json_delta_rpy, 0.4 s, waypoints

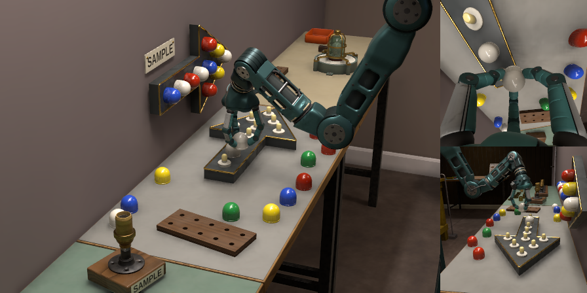R 481 -37 110, 0 0 -100, -59 80 0, 34, tips 0 -26 151, 23 13 152, -21 12 151. Base. Camera -32 1691 887, 29 -87 -41, -95 -31 0

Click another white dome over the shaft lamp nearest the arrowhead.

{"arm": {"position": {"x": 26.6, "y": -160.5, "z": 1.7}, "rotation": {"roll": -0.3, "pitch": -0.1, "yaw": -0.1}, "grip": 0.13, "thumb": {"thumb_x": 0.0, "thumb_y": 30.9, "thumb_z": -17.3}, "index": {"index_x": -38.4, "index_y": -21.7, "index_z": -29.2}, "middle": {"middle_x": 36.5, "middle_y": -21.7, "middle_z": -28.5}}}
